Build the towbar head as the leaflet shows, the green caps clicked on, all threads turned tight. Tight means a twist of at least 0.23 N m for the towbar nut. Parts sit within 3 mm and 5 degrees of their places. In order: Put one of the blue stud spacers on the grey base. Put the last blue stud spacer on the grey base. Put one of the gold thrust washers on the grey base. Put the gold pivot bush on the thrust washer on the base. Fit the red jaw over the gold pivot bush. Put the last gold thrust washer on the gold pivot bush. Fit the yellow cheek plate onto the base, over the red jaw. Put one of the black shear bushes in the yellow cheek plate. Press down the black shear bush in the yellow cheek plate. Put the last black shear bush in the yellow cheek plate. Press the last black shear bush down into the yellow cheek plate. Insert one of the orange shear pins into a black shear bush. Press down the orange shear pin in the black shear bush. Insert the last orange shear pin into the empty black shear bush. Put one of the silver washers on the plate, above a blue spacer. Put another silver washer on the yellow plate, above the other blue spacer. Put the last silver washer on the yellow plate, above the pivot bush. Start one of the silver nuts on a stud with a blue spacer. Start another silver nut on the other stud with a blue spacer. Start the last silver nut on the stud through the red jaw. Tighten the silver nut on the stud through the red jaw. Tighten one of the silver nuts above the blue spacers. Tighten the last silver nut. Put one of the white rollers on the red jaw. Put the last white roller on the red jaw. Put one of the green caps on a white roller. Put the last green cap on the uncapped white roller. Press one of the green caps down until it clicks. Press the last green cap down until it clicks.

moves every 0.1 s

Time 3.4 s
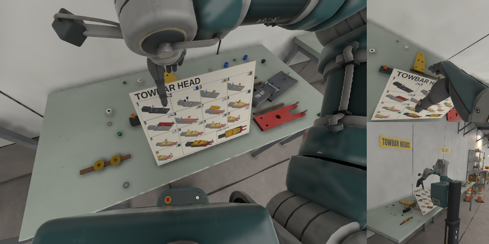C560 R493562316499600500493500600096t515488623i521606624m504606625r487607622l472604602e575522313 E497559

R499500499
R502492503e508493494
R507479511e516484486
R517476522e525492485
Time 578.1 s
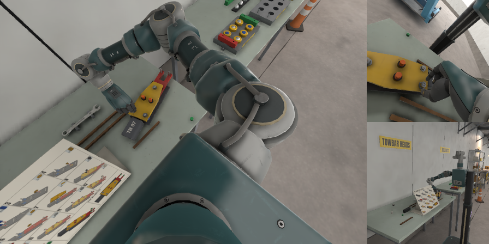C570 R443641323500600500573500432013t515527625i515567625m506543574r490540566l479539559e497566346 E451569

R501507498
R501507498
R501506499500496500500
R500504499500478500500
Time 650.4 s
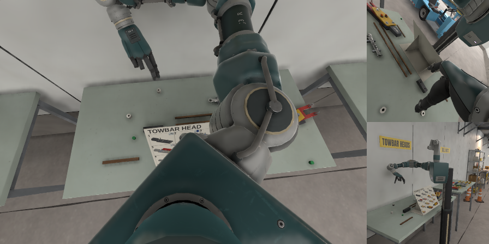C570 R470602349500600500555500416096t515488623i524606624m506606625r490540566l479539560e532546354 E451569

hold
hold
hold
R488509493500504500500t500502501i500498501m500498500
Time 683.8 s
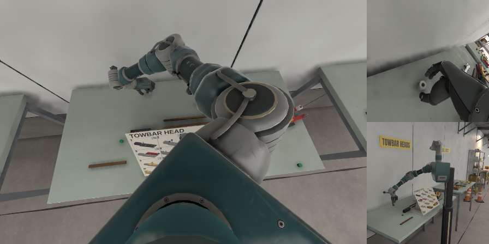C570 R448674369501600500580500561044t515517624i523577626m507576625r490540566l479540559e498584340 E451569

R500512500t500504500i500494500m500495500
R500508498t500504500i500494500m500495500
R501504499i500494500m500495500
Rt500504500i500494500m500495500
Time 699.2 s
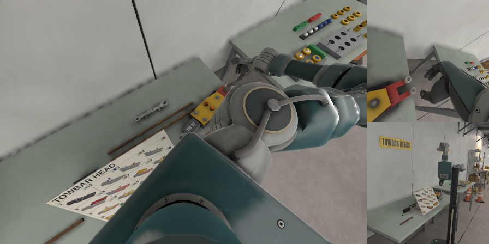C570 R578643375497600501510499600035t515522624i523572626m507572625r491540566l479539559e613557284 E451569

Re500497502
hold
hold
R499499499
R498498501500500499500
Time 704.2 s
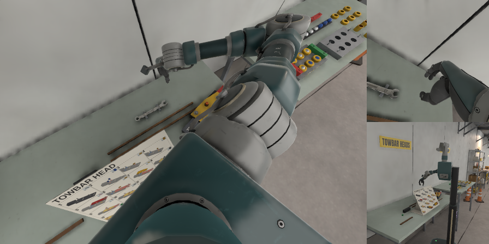C570 R484633364500600500454500589042t515518624i523575626m507575625r491540566l479539559e577565339 E451569

R551505517500505500500
R552505514500505500500
R553505512501504500500
R553505509501504499500
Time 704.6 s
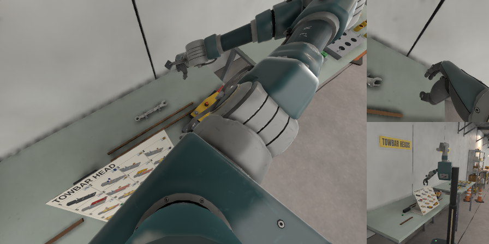C570 R506636371499600500460500592042t515518624i523575626m507575625r491540566l479539559e585543334 E451569

R554505507500505499500
R554506505500505500500
R551505504500504500500e508477485
R547504502500504500500e517491480
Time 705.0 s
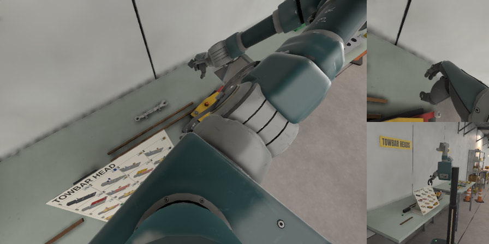C570 R528639374500600500466500594042t515518624i523575626m507575625r491540566l479539559e587529328 E451569

R546504500500504500500e524502475
R548505498500504500500e528507470
R549506497500504499500e525508470
R542505496500504499500e519506475
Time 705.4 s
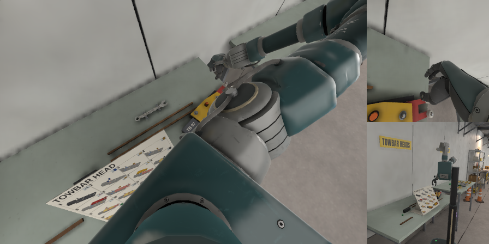C570 R548641374500600500472500596042t515518624i523575626m507575625r491540566l479539559e598530316 E451569

R530504496e512504483
R514502498500501500500
hold
R499499500
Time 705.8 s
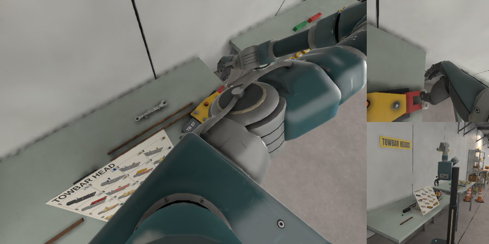C570 R556642374500600500474500597042t515518624i523575626m507575625r491540566l479539559e601531311 E451569

hold
B500501500
B498506500
B494516499
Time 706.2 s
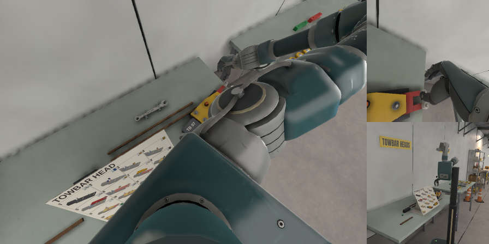C570 R556642374500600500474500597042t515518624i523575626m507575625r491540566l479539559e601531310 E451569

B489526499
B485536499
B482544499
B479551499
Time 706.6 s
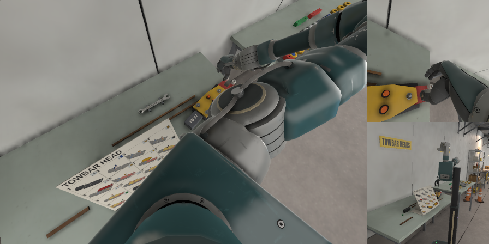C570 R555642373500600500474500597042t515518624i523575626m507575625r491540566l479539559e601531310 E451569

R500500499 B477556499
B476560498
B475563498
B474565498
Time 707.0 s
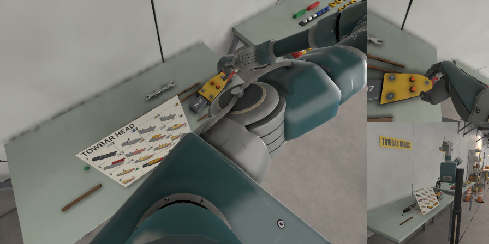C570 R556642373500600500474500597042t515518624i523575626m507575625r491540566l479539559e601531311 E451569

B474564499
B475562498
B476558498
B478554498
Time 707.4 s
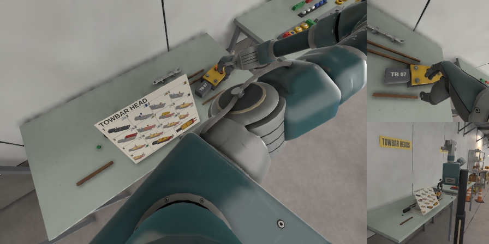C569 R556642374500600500474500597042t515518624i523575626m507575625r491540566l479539559e601531312 E451569

B480547499
B484540499
B487531500
B491522500
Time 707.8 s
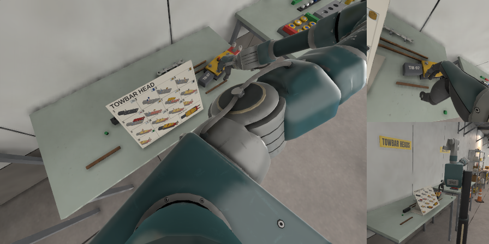C569 R556642375500600500474500597042t515518624i523575626m507575625r491540566l479539559e601531312 E451569

B495512500
hold
hold
hold
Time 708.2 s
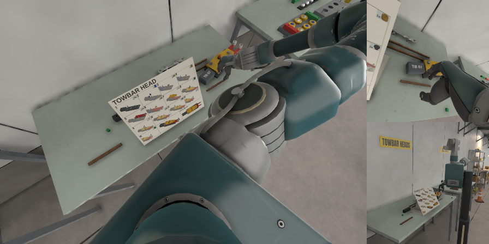C570 R556642374500600500474500597042t515518624i523575626m507575625r491540566l479539559e601531312 E451569

hold
hold
hold
hold
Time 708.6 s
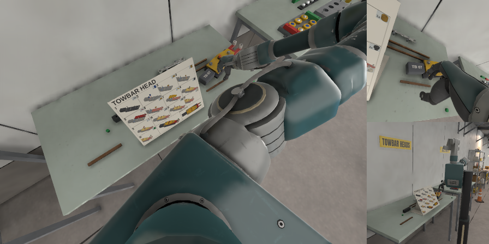C570 R556642374500600500474500597042t515518624i523575626m507575625r491540566l479539559e601531311 E451569

hold
hold
hold
hold
Re503505497
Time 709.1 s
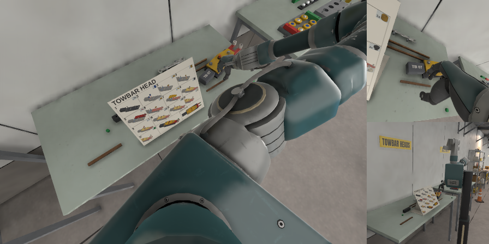C570 R556642374500600500474500597042t515518624i523575626m507575625r491540566l479539559e601531311 E451569

Re506510494
Re508513491
Re508514491
Re508515490
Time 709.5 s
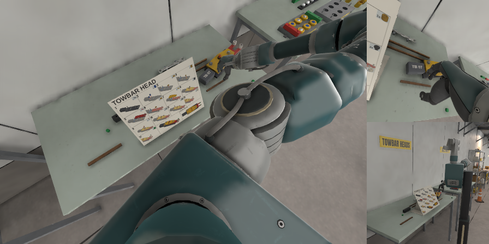C570 R556642374500600500474500597042t515518624i523575626m507575625r491540566l479539559e604536307 E451569

Re508516489
R500500498e507518489
Re507517489
Re506520489
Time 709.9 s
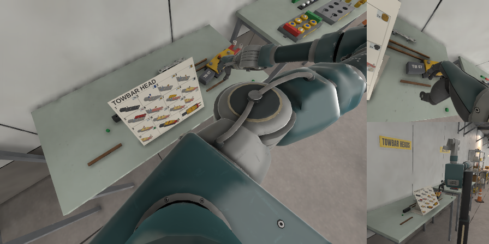C570 R556642374500600501474499597042t515518624i523575626m507575625r491540566l479539559e608543302 E451569

R499500499e506521488
Re506522487
Re504524486
R498494499e504519487
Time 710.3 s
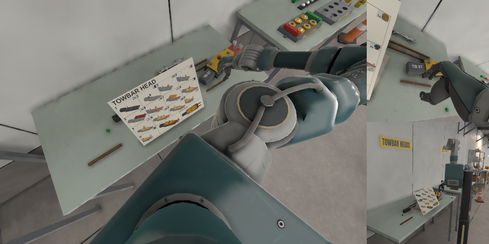C570 R556642374500600501474499597042t515518624i523575626m507575625r491540566l479539559e611552295 E451569

R498479499499501500500e503501491
R496462499e503488492
R493450500500502500500
R490445500
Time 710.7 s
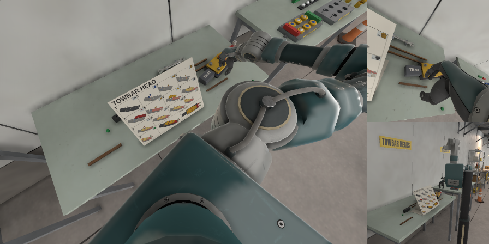C570 R555628374500600500476500597042t515518624i523575626m507575625r491540566l479539559e612550290 E451569

R486444500500502500500e500487497
R481445500e498493503
R475448500500502500500e496496511
R468453501500502500500e495497519
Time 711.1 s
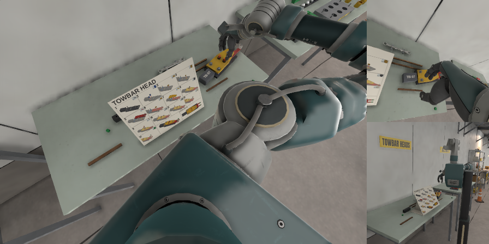C570 R548605374500600500478499598042t515518624i523575626m507575625r491540566l479539559e612546291 E451569

R461458501500502500500e491499529
R454464501500502500500e486502539
R449472500e481505546
R446480501500502500500
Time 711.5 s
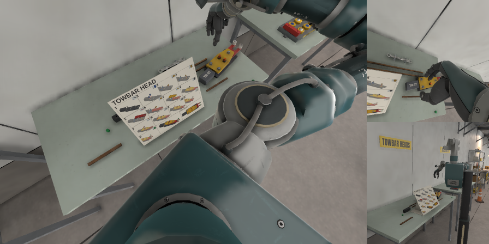C570 R530590374500600500480500598042t515518624i523575626m507575625r491540566l479539559e606546306 E451569

R443486501500502500500
R442493500500502499500
R441497500500502500500
R441500499
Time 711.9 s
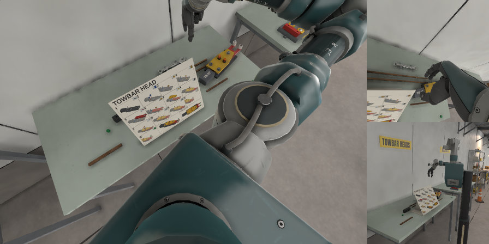C570 R506586374500600500484500599042t515518624i523575626m507575625r491540566l479539559e591548329 E451569

R442501497500501500500
R443501494500502500500
R443501490501502500500
R444501486501502500500
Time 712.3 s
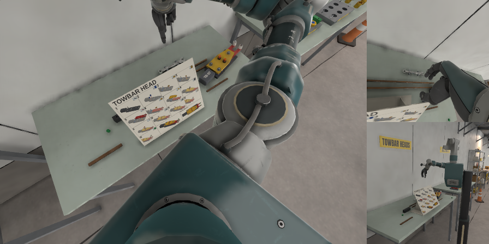C570 R482587372500600500486500599042t515518624i523575626m507575625r491540566l479539559e568552345 E451569

R446501482
R447500478500502501500
R448501474
R450501471501502500500
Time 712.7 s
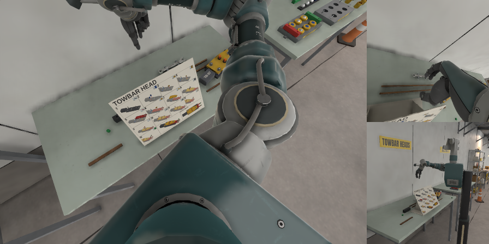C570 R460587364500600500489500599042t515518624i523575626m507575625r491540566l479539559e544555353 E451569

R451501468e445493505
R453501465500502500500
R455500463
R457501460500501500500
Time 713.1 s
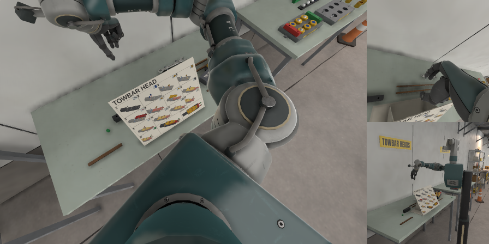C570 R440587350500600500491500600042t515518624i523575626m507575625r491540566l479539559e520552353 E451569

R458501459500502501500e451451487
R460504458e454437482
R462506459500503501500e452450476
R463515458500502500500e451477474
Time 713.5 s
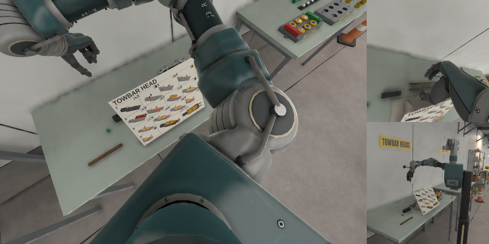C570 R423589333500600500494500600042t515518624i523575626m507575625r491540566l479539559e498535346 E451569

R464522463500502500500e453497475
R468530466
R472538469500501500500
R476544472500502501500
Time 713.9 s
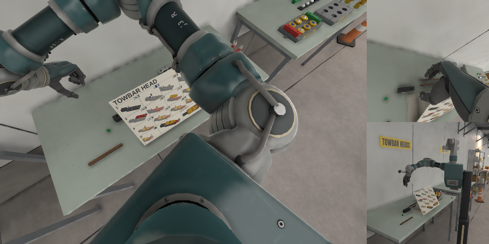C570 R410602320501600500496500600042t515518624i523575626m507575625r491540566l479539559e480538336 E451569

R480548476500502501500
R484550480
R486552483500501500500
R489554486500502500500e484538482
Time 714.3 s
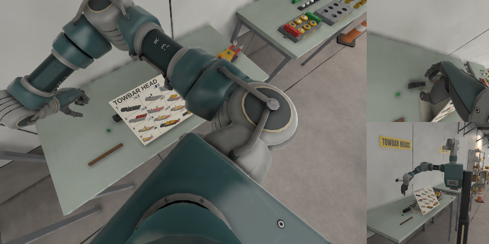C570 R402623311500600500499500600042t515518624i523575626m507575625r491540566l479539559e470550328 E451569

R492556488500502500500e487542482
R494557491500502501500
R495556493
R496555494500501501500e497544481
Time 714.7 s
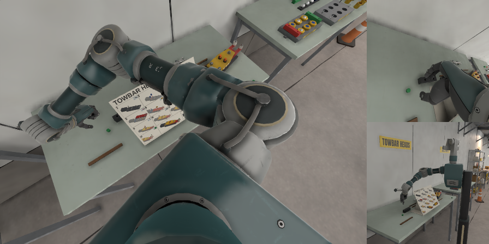C570 R399647308500600500502500600042t515518624i523575626m507575625r491540566l479539559e465567320 E451569

R498556495500502500500e503554479
R500553496500502500500e507554478
R501543498e508545479
R501529499501501501500e508533483
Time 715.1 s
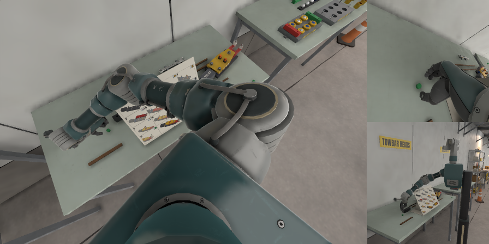C570 R398668307501600499504501600042t515518624i523575626m507575625r491540566l479539559e467587312 E451569

R501514499e505519490
R500504499e503509496
R500500500e502505498
Re502505498
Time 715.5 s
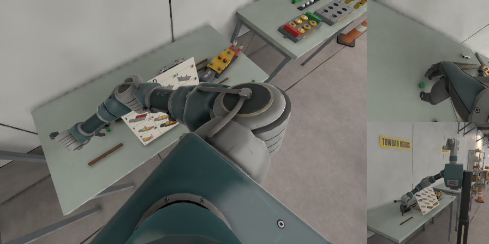C569 R398672307500600500504500600042t515518624i523575626m507575625r491540566l479539559e469593309 E451569

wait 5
R501499499
hold
hold
hold
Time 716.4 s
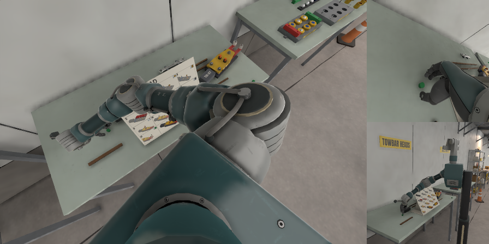C570 R398672307500600500505500600042t515518624i523575626m507575625r491540566l479539559e470594309 E451569

R501505500t500505500i500494500m500496500
R501511501t500506500
R501514501i500494499m500496500
R501513499t500505500i500494499m500496500
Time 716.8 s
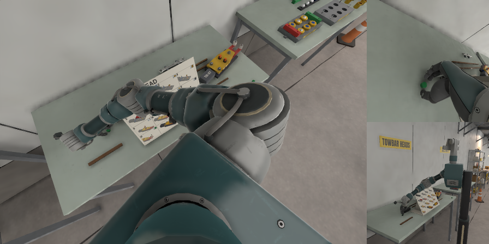C570 R398677308500600500505500600031t515523624i523569625m507571625r491540566l479539559e470595308 E451569

R501509499t500504500i500494500m500496500
R500505499t500504500i500496500m500496500
Rt500504500i500496500m500496500
R501500499t500504500i500495500m500496500
